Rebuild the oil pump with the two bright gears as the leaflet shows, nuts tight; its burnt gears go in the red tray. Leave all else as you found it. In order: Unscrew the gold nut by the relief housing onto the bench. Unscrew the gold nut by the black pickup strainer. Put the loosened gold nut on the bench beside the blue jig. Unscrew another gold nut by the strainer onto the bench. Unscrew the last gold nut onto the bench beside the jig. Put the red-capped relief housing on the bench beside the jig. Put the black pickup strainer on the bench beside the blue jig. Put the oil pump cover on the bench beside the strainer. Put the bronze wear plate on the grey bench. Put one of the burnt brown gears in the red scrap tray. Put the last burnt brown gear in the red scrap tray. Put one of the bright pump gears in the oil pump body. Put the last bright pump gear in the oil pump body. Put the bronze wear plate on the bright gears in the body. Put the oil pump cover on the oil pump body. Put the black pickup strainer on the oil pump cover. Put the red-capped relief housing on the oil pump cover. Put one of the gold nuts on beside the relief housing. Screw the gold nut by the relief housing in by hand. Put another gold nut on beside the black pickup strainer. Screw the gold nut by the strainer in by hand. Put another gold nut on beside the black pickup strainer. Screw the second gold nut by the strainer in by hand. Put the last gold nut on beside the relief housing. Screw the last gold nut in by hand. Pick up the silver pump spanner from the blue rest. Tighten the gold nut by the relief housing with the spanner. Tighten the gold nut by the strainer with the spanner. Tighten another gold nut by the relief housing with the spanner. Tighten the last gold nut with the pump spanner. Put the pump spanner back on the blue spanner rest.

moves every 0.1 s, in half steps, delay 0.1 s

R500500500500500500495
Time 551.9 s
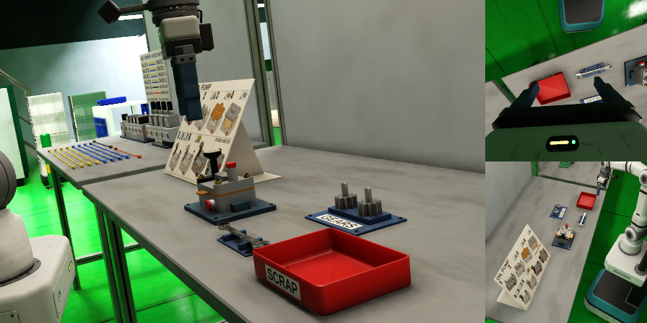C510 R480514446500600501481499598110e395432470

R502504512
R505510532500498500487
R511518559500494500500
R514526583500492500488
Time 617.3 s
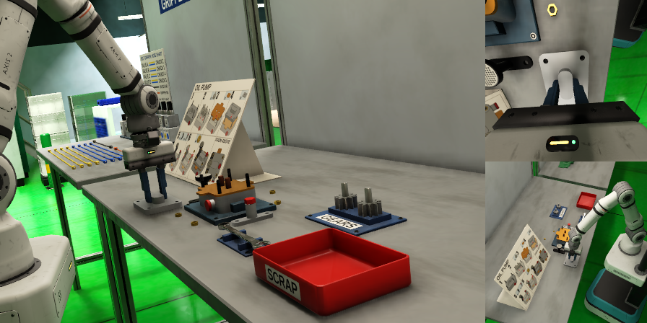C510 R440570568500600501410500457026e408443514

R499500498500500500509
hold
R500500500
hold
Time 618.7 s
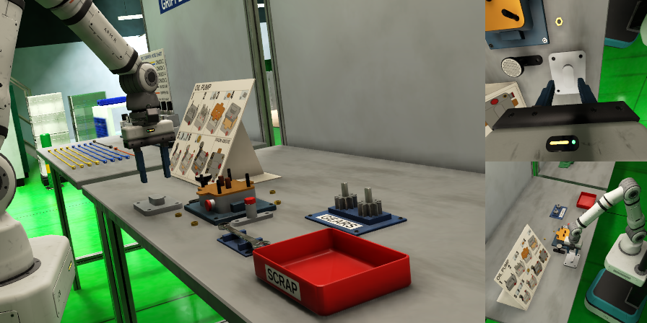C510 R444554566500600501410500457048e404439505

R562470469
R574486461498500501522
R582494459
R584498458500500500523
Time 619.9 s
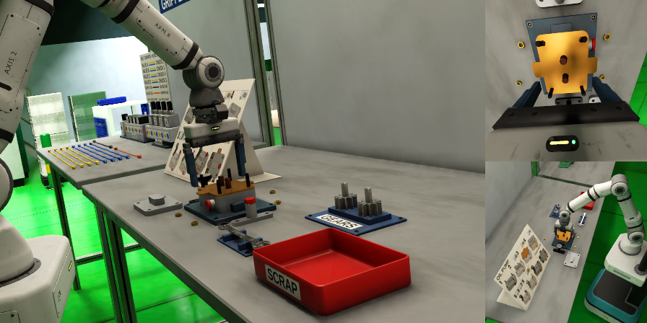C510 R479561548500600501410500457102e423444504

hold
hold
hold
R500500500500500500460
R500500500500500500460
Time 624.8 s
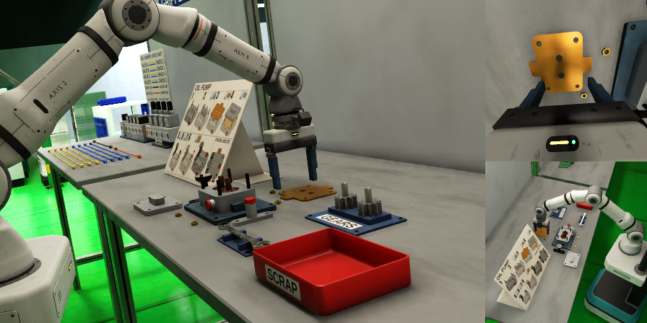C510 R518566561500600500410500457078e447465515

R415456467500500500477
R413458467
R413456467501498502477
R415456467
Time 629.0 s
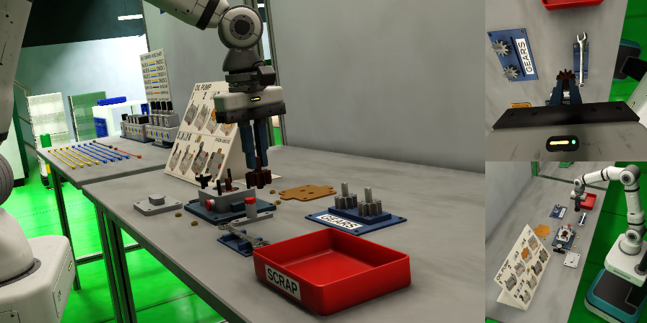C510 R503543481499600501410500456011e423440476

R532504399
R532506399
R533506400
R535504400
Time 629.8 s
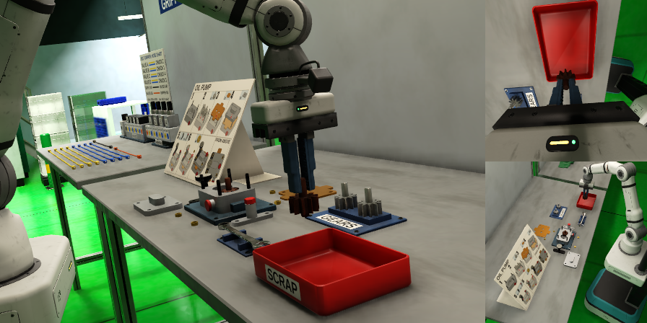C510 R518545439499600501410499456011e438448460

R531512407
R526520419
R516528449
R508530477
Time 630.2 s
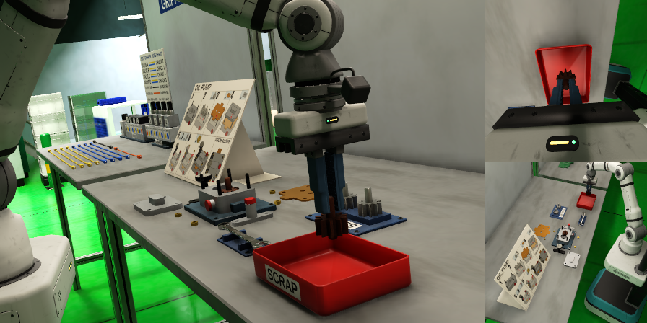C510 R524550422499600501410499456011e444455451

R503520495
hold
hold
R498498501
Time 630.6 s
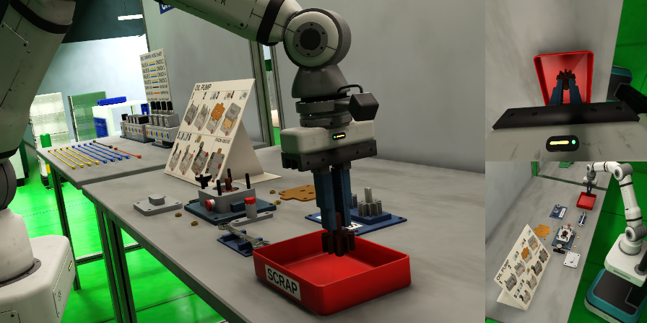C510 R524552421499600500410499456011e446456451

hold
hold
hold
R501516504
R502536508
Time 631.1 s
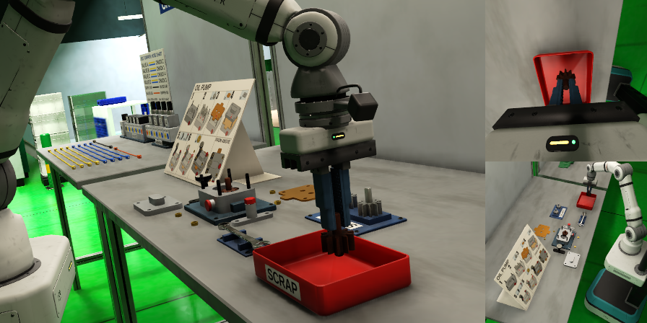C510 R524554422499600500410500456011e446457451

R503550510
R503550510
R500536508
R499518504
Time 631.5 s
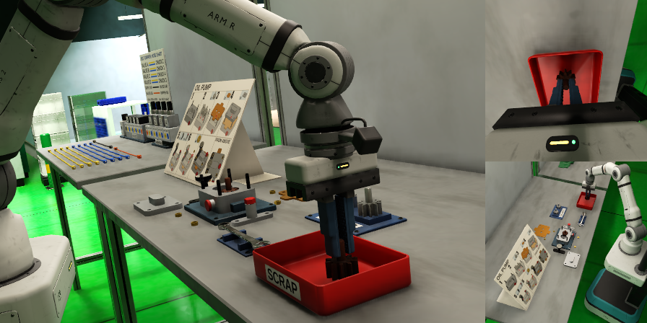C510 R525563423499600500410499456011e449460450

hold
R501510502501500502510
R501510502501500502509
hold
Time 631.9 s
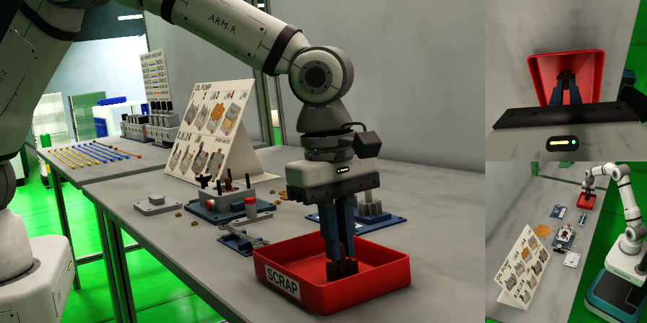C510 R525564424499600500410499456017e450460450

R500504500
hold
hold
hold
R499478502
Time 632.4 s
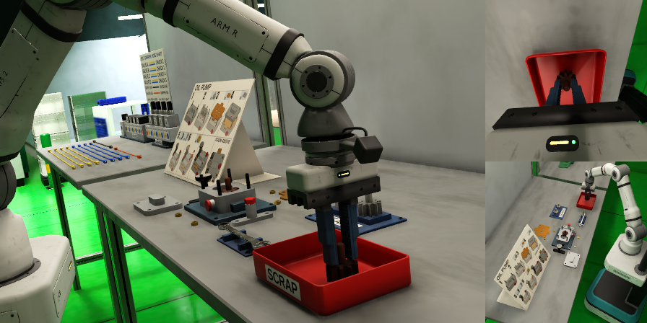C510 R525565424499600500410499456020e450460450

R497456505
R493440519
R488440537
R480452560
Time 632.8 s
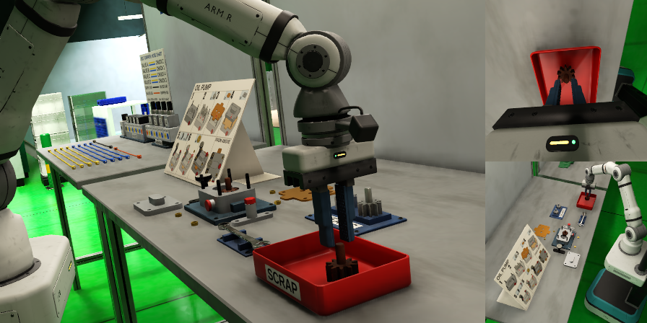C510 R524556426499600500410499456020e445455454

R475468576
R469486591
R465496600
R464500605502500499500
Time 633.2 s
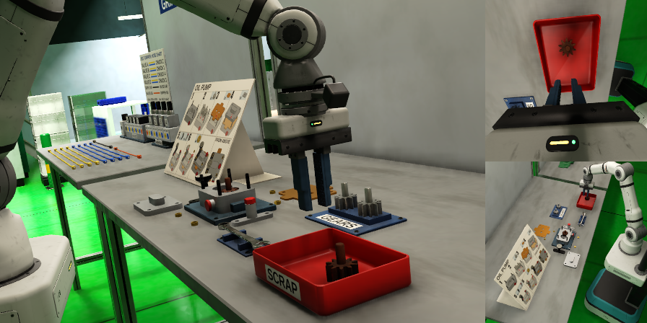C510 R518550443499600500410499456020e438448463

R465500606
R465500606
R465500606
R464500605
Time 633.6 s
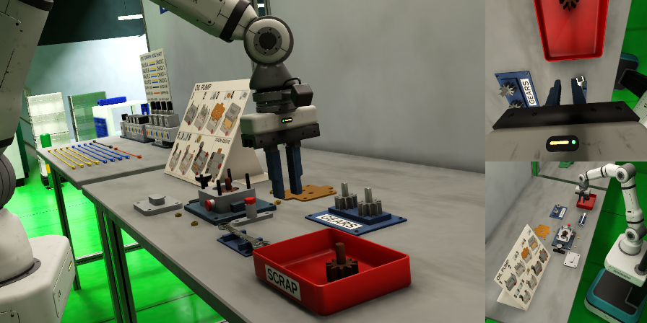C510 R510550466499600500410499456020e431443472

R464500605502500499503
R464500605
R465500606
R465500606
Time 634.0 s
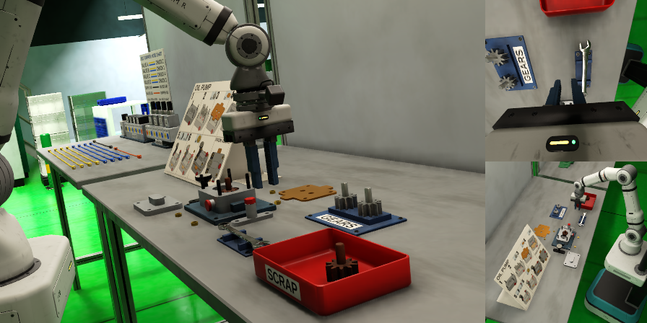C510 R502550488500600500410500456023e425441480

R464502605
R464502605
R465500606
R465500606
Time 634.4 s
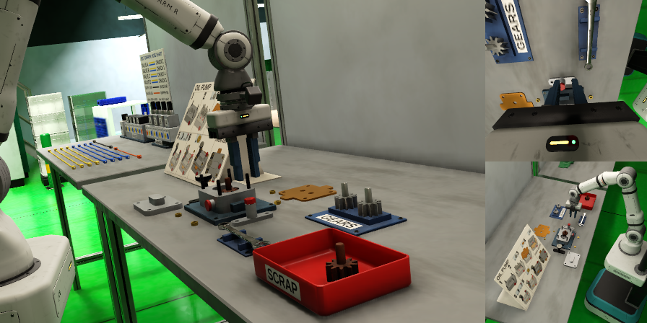C510 R494551511500600500410500456023e422440487

R466502604
R466508598
R470518588
R482534558
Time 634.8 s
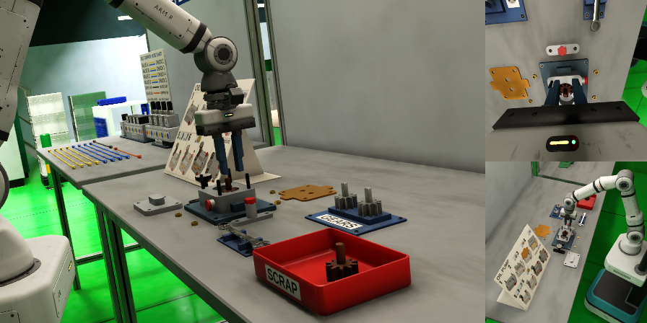C510 R486552532500600500410500456023e421441496

R493544527
R498538507
R498520501
R498508499
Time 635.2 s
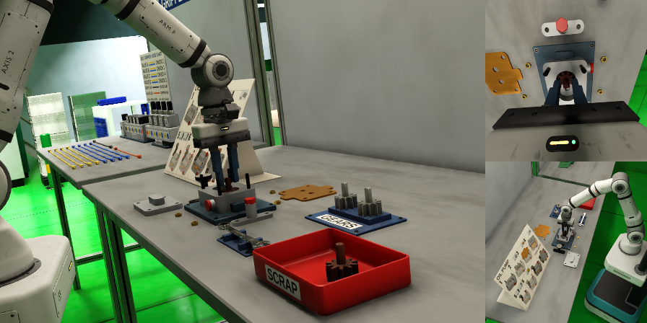C510 R484560538499600500410499456023e424443499

hold
hold
R500500500500498500477
hold
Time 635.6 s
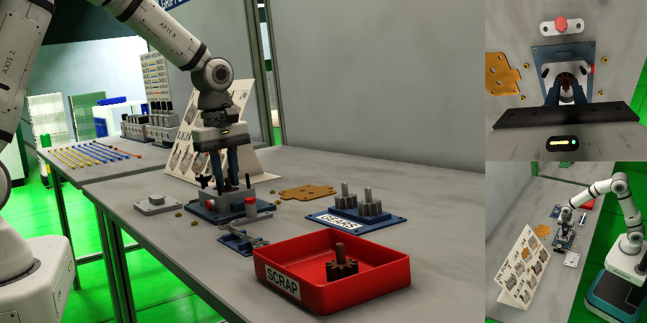C510 R484560538499600500410500456023e424444499

R500500500500500500500
hold
hold
hold
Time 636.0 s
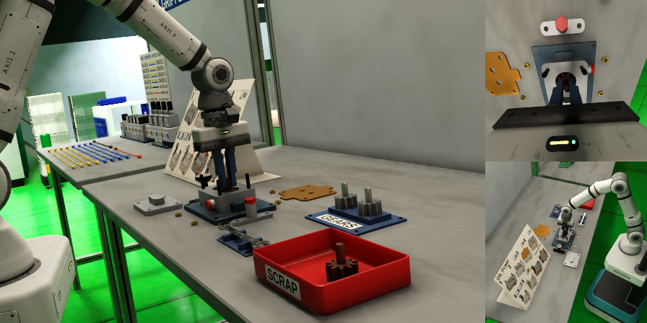C510 R484560538500600501410500456011e424444499

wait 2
R500490500
R500480500
R500464500
R499450498
R503436491
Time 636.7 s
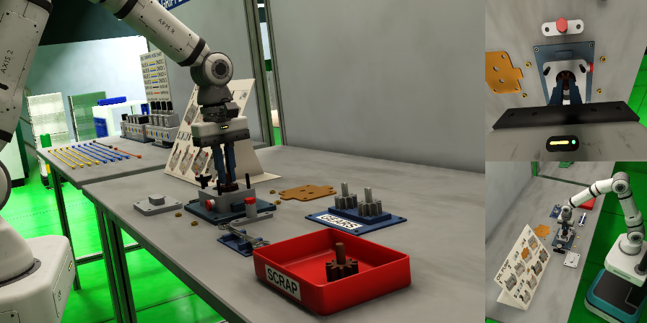C510 R484555538499600501410500456011e421442497

R506432479
R513442461
R519460444
R524480426
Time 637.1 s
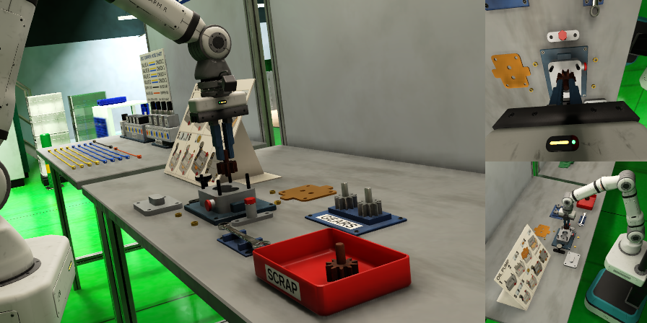C510 R486543532499600501410500456011e416439491

R528498412
R531508401
R532512399
R531512399
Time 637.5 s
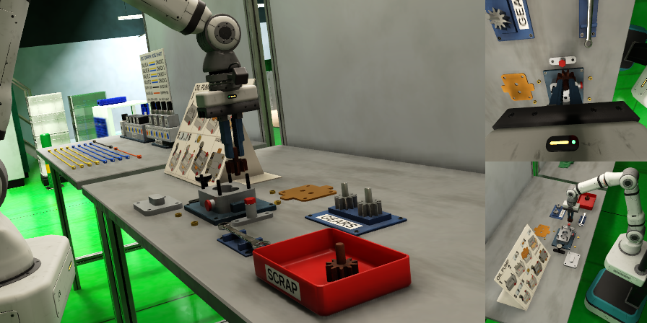C510 R493543513499600501410500456011e418438485

R531512399
R532512399
R532512399
R532514399
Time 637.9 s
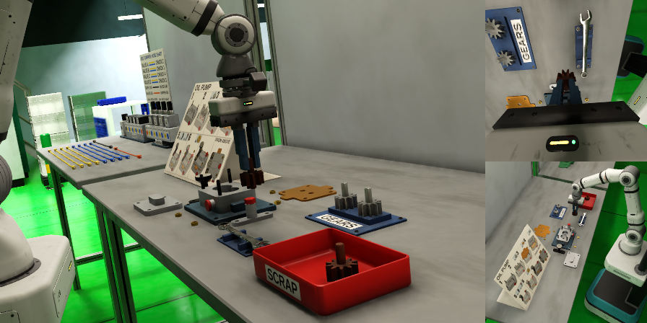C510 R500545491499600501410500456011e423439478

R532514399
R532512399
R530512397
R532512399
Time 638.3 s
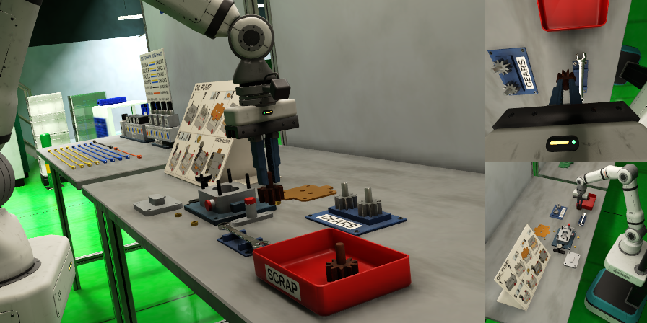C510 R507548470499600501410500456011e429442471

R532514399
R532514399498500501500
R530512404
R523508422
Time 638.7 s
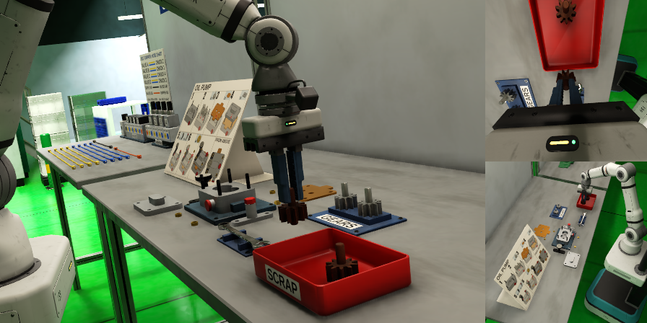C510 R514551448499600501410500456011e437448462

R518506447
R508502472
R503500491
hold
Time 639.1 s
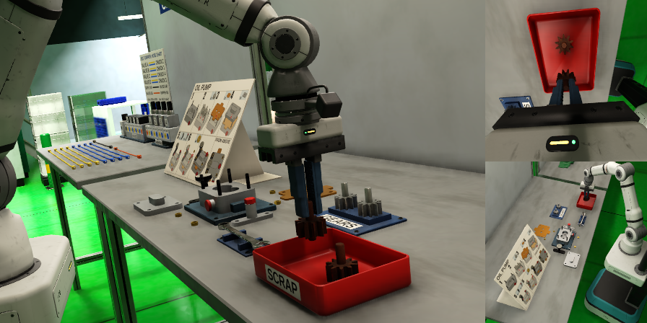C510 R517553438499600501410500456011e440450459

hold
hold
R498514499
R498532499
R497546497
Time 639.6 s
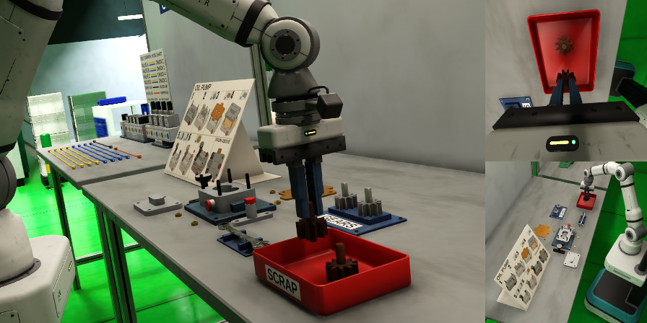C510 R517555438499600501410500456011e441451458

R497546497
R498532499
R500514500
R500502500
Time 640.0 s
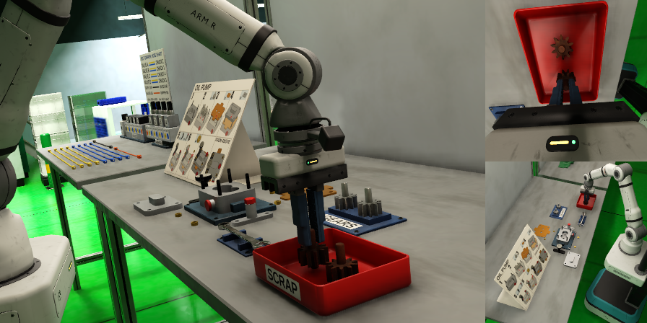C510 R517563438499600501410500456011e444453457

R498500501500500500510
R498500501500500500509
hold
hold
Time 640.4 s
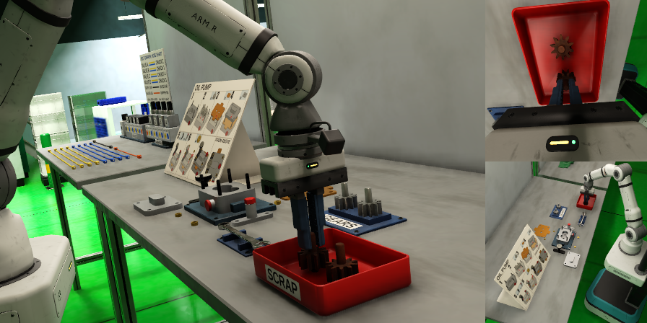C510 R517564438499600500410500456019e444453457

hold
hold
R500478500
R500456500
R504434507
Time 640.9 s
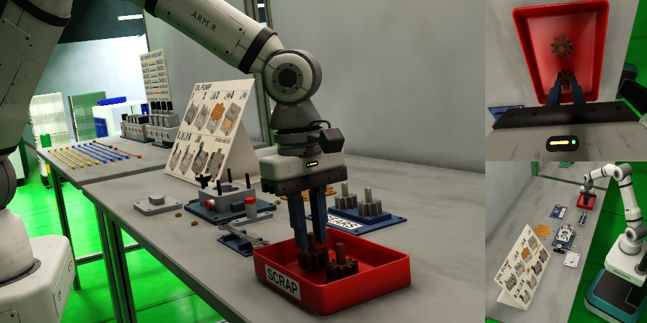C510 R517561438499600500410500456020e442451458

R511428517
R522438533
R529458550
R540484565
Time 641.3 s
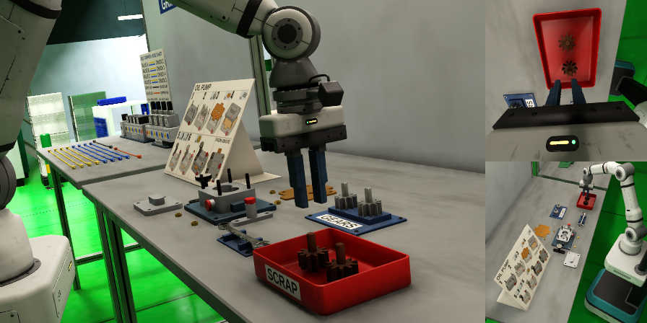C510 R520547443499600500410500456020e439449462

R549502579500500500503
R555512588
R556514590
R554516590
